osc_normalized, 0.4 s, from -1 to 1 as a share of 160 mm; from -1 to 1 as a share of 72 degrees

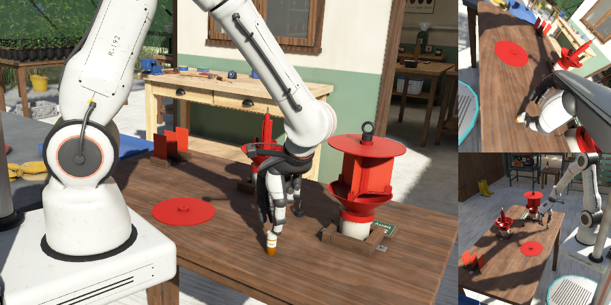R 465 -71 932, -2 -6 -100, 43 90 -6, 43, tips 20 34 177, 33 98 178, 8 98 178, -14 57 94, -31 55 85. Base. Camera -193 -709 1392, 60 74 -31, 78 -62 4

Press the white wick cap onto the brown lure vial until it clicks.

[-0.004, 0.002, 0.063, 0.004, -0.001, 0.000, 0.38, 0.004, 0.006, -0.003, 0.000, 0.000, 0.000, 0.000, 0.000, 0.000, 0.000, 0.000, 0.000, 0.000, 0.000, 0.000, 0.000, 0.000, 0.000]
